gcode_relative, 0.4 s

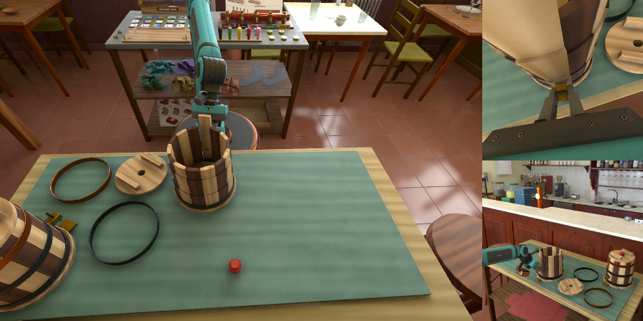R 506 220 108, 57 14 -81, 24 -97 0, 20. Base. Camera 1002 485 661, -62 -18 -76, -32 95 3

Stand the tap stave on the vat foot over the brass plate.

G91 G1 X4.6 Y0.6 Z-7.8 A0.0 B0.0 C0.0 S0.0
